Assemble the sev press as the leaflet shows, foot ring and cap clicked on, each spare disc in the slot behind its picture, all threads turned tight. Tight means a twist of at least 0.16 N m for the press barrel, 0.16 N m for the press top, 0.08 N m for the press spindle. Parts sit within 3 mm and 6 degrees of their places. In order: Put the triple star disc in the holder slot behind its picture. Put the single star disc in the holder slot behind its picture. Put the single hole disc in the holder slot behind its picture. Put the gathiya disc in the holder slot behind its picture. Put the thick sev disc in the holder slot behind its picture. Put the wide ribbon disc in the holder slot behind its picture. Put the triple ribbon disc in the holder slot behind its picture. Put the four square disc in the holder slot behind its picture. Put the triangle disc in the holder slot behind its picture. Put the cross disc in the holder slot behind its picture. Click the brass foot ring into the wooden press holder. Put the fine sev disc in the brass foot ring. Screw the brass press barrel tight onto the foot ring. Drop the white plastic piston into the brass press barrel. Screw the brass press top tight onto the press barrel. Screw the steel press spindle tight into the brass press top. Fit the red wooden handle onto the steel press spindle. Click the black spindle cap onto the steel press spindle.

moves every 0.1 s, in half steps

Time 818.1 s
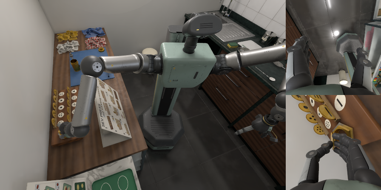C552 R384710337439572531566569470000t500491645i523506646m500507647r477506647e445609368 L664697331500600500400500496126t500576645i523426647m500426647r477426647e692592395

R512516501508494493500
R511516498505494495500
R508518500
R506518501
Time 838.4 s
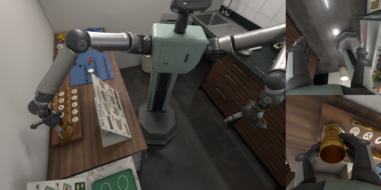C552 R379705338500600502434499575052t500463645i523523646m500533647r477527646e430590386 L641677340500600500400500503126t500576645i523426647m500426647r477426647e673572401

R502504502
hold
hold
hold
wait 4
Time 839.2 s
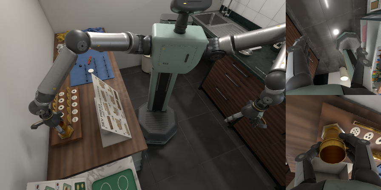C552 R379706338500600502434499575052t500463645i523523645m500533647r477527646e430591386 L641677340500600500400500503126t500576645i523426647m500426647r477426647e673572401

R500496502500512500500
R500496502500526500500
R502496502500544500500
R502496502500564500500
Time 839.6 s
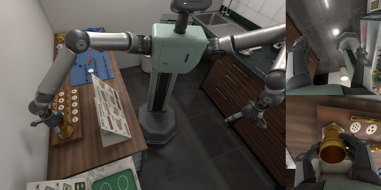C552 R379706339500600502456499590052t500463645i523523645m500533647r477527646e429591387 L641677340500600500400500503126t500576645i523426647m500426647r477426647e673572401

R502496502500586500500
R502496502500604500500
R502496502502610500500
R504496503502614500500
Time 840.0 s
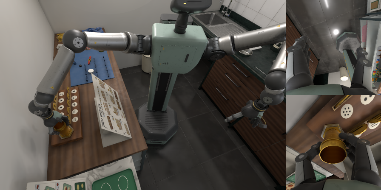C552 R379706339502600501533498595052t500463645i523523646m500533647r477527646e424594392 L641677340500600500400500503126t500576645i523426647m500426647r477426647e673572401

R504496501500614500500
R504496501500614500500
R504494501500614500500
R504494499502614500500
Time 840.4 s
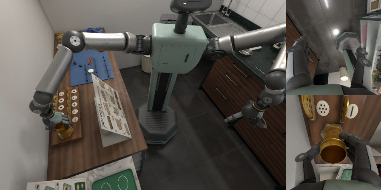C552 R380706339502600499593499536052t500463645i523523646m500533647r477527646e420597397 L641677340500600500400500503126t500576645i523426647m500426647r477426647e673572401

R504494499502614500500
R502494498500614500500
R503494496500614500500i500496499m500487497r500495499
R503494496500612500500
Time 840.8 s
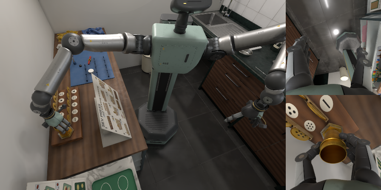C552 R380707339501600499588499453052t500463645i523523646m500533647r477527646e417602399 L641677340500600500400500503126t500576645i523426647m500426647r477426647e673572401

R501494496500616502500
R501494496500614500500
R499494496500614500500
R499494496500614500500
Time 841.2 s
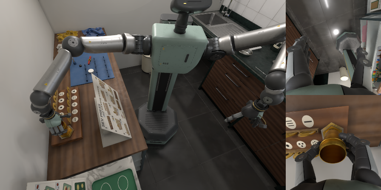C552 R380707338500600499520499402052t500463645i523522646m500533647r477526646e415606401 L641677340500600500400500503126t500576645i523426647m500426647r477426647e673572401

R498494498500612500500
R498494498500610500500e506502487
R498496500500590502500e508492485
R498494500500562502500e508490487
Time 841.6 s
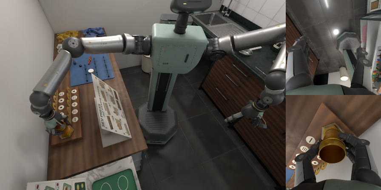C552 R380707338499600499450499414052t500462645i523522645m500532647r477526646e415607400 L641677340500600500400500503126t500576645i523426647m500426647r477426647e673572401

R498494500500532500500
R500494500500510500500
hold
hold
R500496502500496500500t500509499i500499500m500492499r500498500
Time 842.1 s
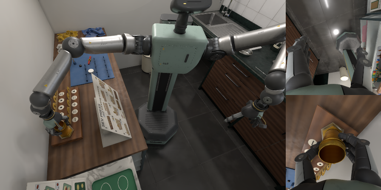C552 R380707338499600500441499419052t500462645i523522645m500532647r477526646e416607399 L641677340500600500400500503126t500576645i523426647m500426647r477426647e673572401

R500496502500494500500t500503500m500497500r500499500
R500496502500492502500t500499500i500501500m500501500r500501500
R500496502500490502500
R500498502500490500500i500501500m500501500r500501500
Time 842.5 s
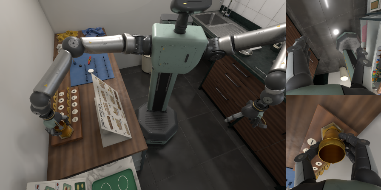C552 R380707338498600499445499416056t500459645i523523646m500533647r477526646e416606400 L641677340500600500400500503126t500576645i523426647m500426647r477426647e673572401

R501498504500490498500t500499500i500501500m500501500r500502500
R501498504500486498500t500498500i500503500m500503500r500504500
R501498504500478498500t500494500i500510500m500507500r500509500
R501498504500460500500t500492500i500518500m500508500r500514500
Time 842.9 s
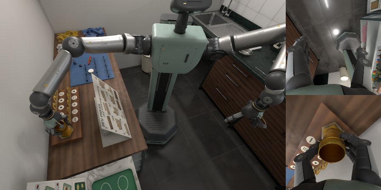C552 R380707338500600500455500411061t500457645i523527646m500536647r477530646e416606399 L641677340500600500400500503126t500576645i523426647m500426647r477426647e673572401

R502498502500440500500t500495500i500516501
R504498503500420498500t500498500i500510501
R502498502500402500500t500501499i500503500
R502498502500394500500t500502500
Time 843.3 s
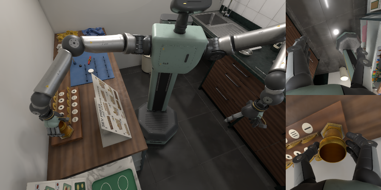C552 R379707338500600500513500401071t500453645i523542647m500541647r477541646e418603398 L641677340500600500400500503126t500576645i523426647m500426647r477426647e673572401

R502498502500394500500t500503500
R502498502498396500500
R501498504498396500500
R502496502498394500500
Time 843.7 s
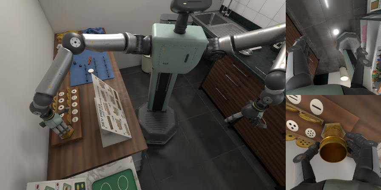C552 R379707338500600500581500441069t500455645i523541646m500542647r477542646e420598396 L641677340500600500400500503126t500576645i523426647m500426647r477426647e673572401

R502498502500394500500
R502498502500392500500
R502498502498392500500
R502498502498396500500
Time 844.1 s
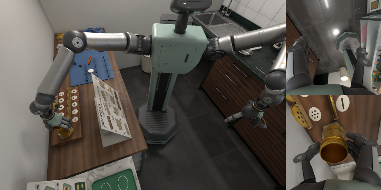C552 R380707338500600500598499519068t500456645i523541646m500542647r477542646e424594392 L641677340500600500400500503126t500576645i523426647m500426647r477426647e673572401

R502498502498396502500
R502498502498394500500
R502496502500394500500
R500498502500396500500
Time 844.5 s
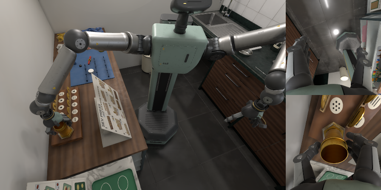C552 R379707338500600501553500585068t500456645i523541646m500542647r477542646e428591388 L641677340500600500400500503126t500576645i523426647m500426647r477426647e673572401

R502498502498396500500
R502498502498392500500e507498493
R501498504498394500500e498502502
R500498502498394500500e498504500
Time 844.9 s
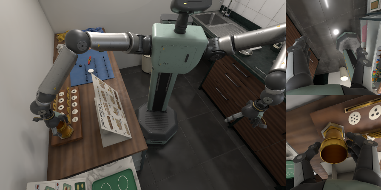C552 R380707338500600500476500597068t500456645i523542646m500542647r477542646e430590386 L641677340500600500400500503126t500576645i523426647m500426647r477426647e673572401

R500498502500398500500e500504498
R502496500500414500500
R502498502500438500500e503502496
R502498502498466500500
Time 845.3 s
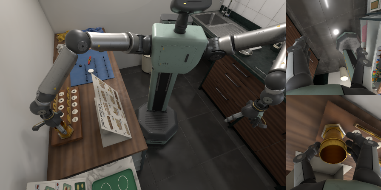C552 R379707338500600500423500564068t500456645i523542646m500542647r477542646e430590386 L641677340500600500400500503126t500576645i523426647m500426647r477426647e673572401

hold
hold
hold
R502498502500504500500t500502500i500498500m500498500r500498500
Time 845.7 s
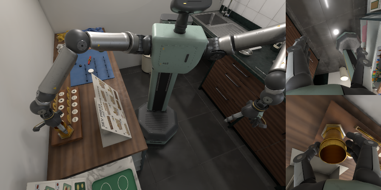C552 R379707338500600500419500559068t500456645i523542646m500542647r477542646e430590386 L641677340500600500400500503126t500576645i523426647m500426647r477426647e673572401

R502498502500506500500t500505500i500495500m500495500r500495500
R502498502500508500500t500508500i500491500m500491500r500491500
R502498502500508500500t500511500i500489500m500489500r500489500
R502498502500510500500t500512500i500489500m500489500r500489500
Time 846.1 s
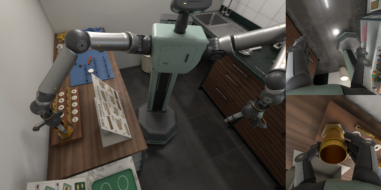C552 R380707338500600500422500563057t500461645i523535646m500536647r477536646e430590387 L641677340500600500400500503126t500576645i523426647m500426647r477426647e673572401

R502496502500514500500t500507500i500495500m500500499r500495500
R502498502500526500500t500499499i500496500r500496500
R500498502500544500500t500505499i500499500m500495499r500499500
R500496502500572500500t500509498i500498499m500492499r500498499
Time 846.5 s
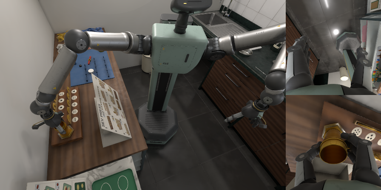C552 R380707338500600500438500578054t500464645i523527646m500535647r477528646e428591388 L642677340500600500400500503126t500576645i523426647m500426647r477426647e673572401

R502496502502596502500t500513497i500497499m500491499r500497499
R500498502502608502500r500496499
R500496502500608500500m500490499
R502496502500610500500t500511498i500497500
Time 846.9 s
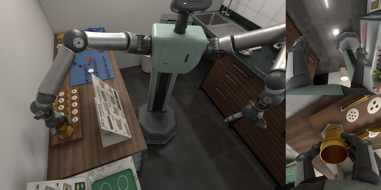C552 R379707338500600500510500599052t500465645i523527646m500535647r477528646e424593392 L641677340500600500400500503126t500576645i523426647m500426647r477426647e673572401

R502496502500612500500
R502496502500610500500
R502496500500608500500
R502496500502610500500
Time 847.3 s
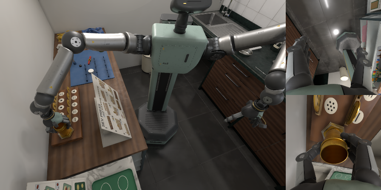C552 R379707339500600500575500566052t500466645i523527646m500535647r477528646e420598395 L641677340500600500400500503126t500576645i523426647m500426647r477426647e673572401

R502496500500608500500
R502496500500608500500
R502496500500608500500
R502496498500608500500
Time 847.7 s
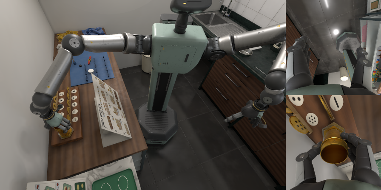C552 R379708339501600500598500478052t500466645i523527646m500536647r477528646e418602398 L641677340500600500400500503126t500576645i523426647m500426647r477426647e673572401

R500494498500608500500
R500494498500610500500
R500496498502608502500
R500496498502608502500e503504494
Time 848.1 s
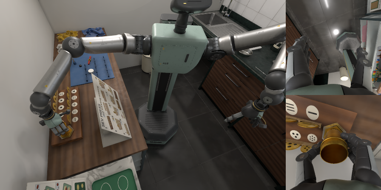C552 R380708339501600501550500413052t500466645i523527646m500535647r477528646e416607399 L641677340500600500400500503126t500576645i523426647m500426647r477426647e673572401

R500496498500610502500e505494493
R498496498500610500500
R498496498500604500500e503502494
R498496500500586502500
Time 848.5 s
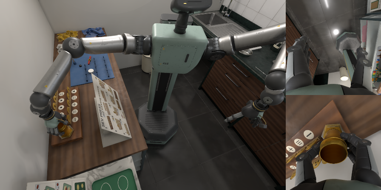C552 R380708339501600500470500405052t500465645i523526646m500535647r477527646e416607399 L642677340500600500400500503126t500576645i523426647m500426647r477426647e673572401

R498494500500560502500
R498496500500534500500
hold
hold
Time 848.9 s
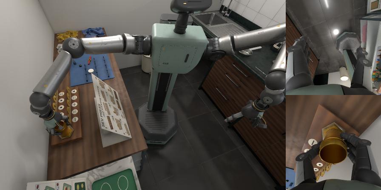C552 R380708339501600500443500418052t500465645i523526646m500534647r477527646e416607399 L642677340500600500400500503126t500576645i523426647m500426647r477426647e673572401

R502498502500500500500
hold
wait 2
R502498502500500500500
hold
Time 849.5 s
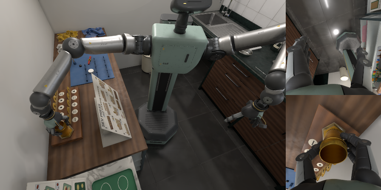C552 R380708339500600500443500418052t500465645i523526646m500534647r477527646e416607400 L641677340500600500400500503126t500576645i523426647m500426647r477426647e673572401

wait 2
Ri500498499m500492499r500498500
R500496502500496500500t500506499i500499499m500496499r500499500
R498494502500492500500t500499500i500500501m500500501r500500499
R496494501500492500500i500501500m500501500r500501500e508490489
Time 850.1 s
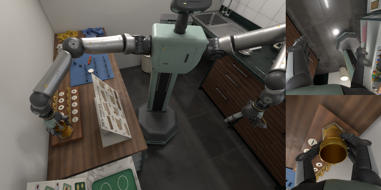C552 R380708339501600500445500416054t500464645i523527646m500535647r477527646e416607399 L641677340500600500400500503126t500576645i523426647m500426647r477426647e673572401

R498496502500492502500i500501500e508488489
R500496500500492502500t500500499i500501500m500501500r500502501
R500498502500492500500t500499500i500502500m500502500r500502500
R502498502500486500500t500496500i500506500m500505500r500506500
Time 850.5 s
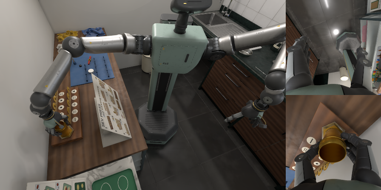C552 R379707338500600500450500413057t500461645i523528646m500536647r477529646e416606399 L641677340500600500400500503126t500576645i523426647m500426647r477426647e673572401

R502498502500478500500t500492500i500513500m500508499r500512500
R502496502500460500500t500492500i500512500m500506499r500511500
R502496502500442500500t500496500m500503499r500508500
R504498501498418500500t500500499i500504500
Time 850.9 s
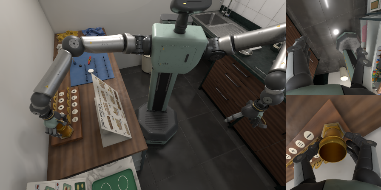C552 R379708339500600500472500404070t500455645i523539647m500543647r477539646e417604398 L641677340500600500400500503126t500576645i523426647m500426647r477426647e673572401

R504498503498398500500t500502500m500499500
R501498504500388500500
R502498502500388500500
R502498502500390500500
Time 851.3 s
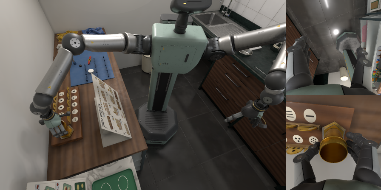C552 R379708339500600500546500411068t500456645i523541647m500542646r477541646e420600396 L641677340500600500400500503126t500576645i523426647m500426647r477426647e673572401

R502496502498388500500
R502496502498388500500
R502498502498390500500
R502498502498390500500
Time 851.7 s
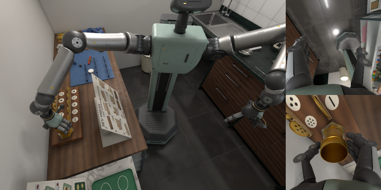C552 R379708338501600500599499486068t500456645i523541647m500542646r477541646e423595393 L641677340500600500400500503126t500576645i523426647m500426647r477426647e673572401

R502498502498388502500
R502498502500388502500
R502498502500390500500
R502498502498388500500
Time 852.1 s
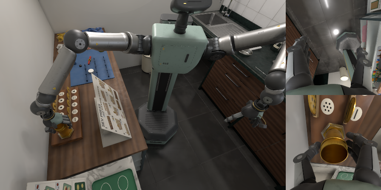C552 R379707338500600501582500557068t500456645i523542647m500542646r477541646e427592388 L641677340500600500400500503126t500576645i523426647m500426647r477426647e673572401

R502498502498388500500
R502498502500390500500e510500487
R502498502500390500500e501504496
R499498504498390500500e500504498
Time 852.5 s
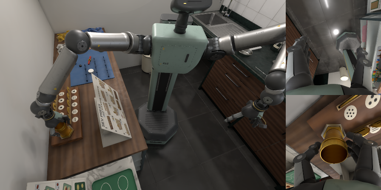C552 R380707338500600500511500599068t500456645i523542647m500542646r477541646e430591386 L641677340500600500400500503126t500576645i523426647m500426647r477426647e673572401

R500498502498388500500e500504498
R502498502498388500500e498504498
R502496502500392500500e501502496
R502498502500414500500
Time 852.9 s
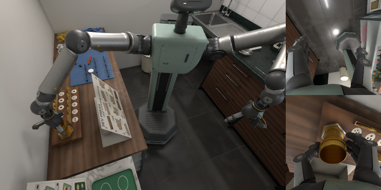C552 R379708339500600500433500574068t500456645i523542647m500542646r477541646e430591386 L641677340500600500400500503126t500576645i523426647m500426647r477426647e673572401

R502498500500438500500e500504498
R502498502500468500500
hold
R501498504500498500500
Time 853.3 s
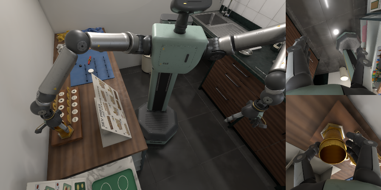C552 R379708338500600500410500543068t500456645i523542647m500542646r477541646e430591386 L641677340500600500400500503126t500576645i523426647m500426647r477426647e673572401

R502498502
Rt500502500i500498500m500498500r500498500
R502496500500504500500t500505500i500495500m500495500r500495500
R502498502500506500500t500509500i500491500m500491500r500491500
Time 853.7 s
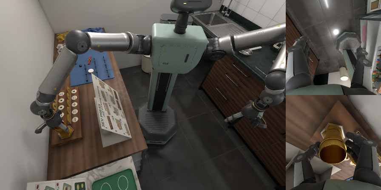C552 R379707338500600500410500544065t500458645i523540647m500540646r477540646e430591386 L641677340500600500400500503126t500576645i523426647m500426647r477426647e673572401

R500498502500508500500t500511500i500489500m500489500r500489500
R500498502500508500500t500512500i500489500m500489500r500489500
R500498502500510500500t500502500i500501500m500500499r500501500
R500498502500514500500t500506499i500502500m500498500r500502500
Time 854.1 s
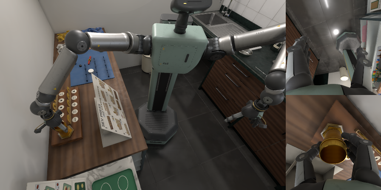C552 R379707338500600500413500549054t500463646i523530647m500535647r477529646e429591386 L642677340500600500400500503126t500576645i523426647m500426647r477426647e673572401

R500498502500528500500t500510498i500500499m500495499r500501500
R500498502500544502500
R500498502500568502500t500512497i500495499m500491498r500495499
R500496502500592500500m500490499
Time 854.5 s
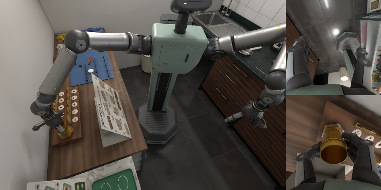C552 R380708338500600500434500576053t500465645i523529646m500535647r477530646e428592388 L642677340500600500400500503126t500576645i523426647m500426647r477426647e673572401

R500496502500604500500r500496500
R500496502500604500500t500511498i500498500m500489499
R500496502500602500500
R500496502500602500500
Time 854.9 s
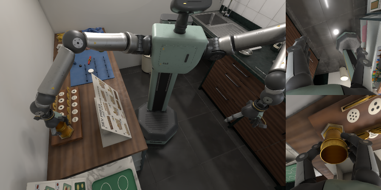C552 R379708338500600500507500600052t500466645i523527646m500536647r477530646e423595392 L641677340500600500400500503126t500576645i523426647m500426647r477426647e673572401

R502496502500606502500
R502496502500604502500
R502496500500602500500
R502496500500602500500
